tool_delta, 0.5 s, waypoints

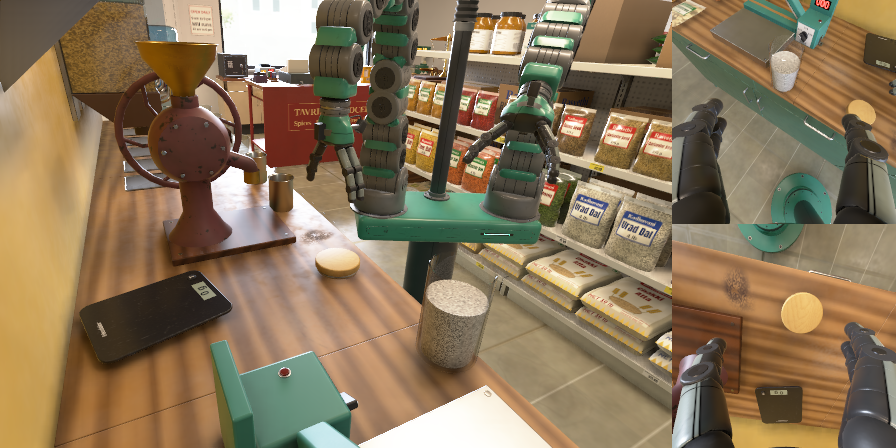R 3 280 783, 0 100 1, 66 1 -75, 126, tips 0 -75 146, 12 74 147, -12 74 147. L 331 198 696, -39 68 -62, -85 -2 52, 126, tips 0 75 145, 12 -74 147, -12 -74 147. Camera 465, 2 43 90, 100 -4 0

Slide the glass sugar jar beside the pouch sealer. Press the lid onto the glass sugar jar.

R486541605499499524500t500500500 L489436639462554519500
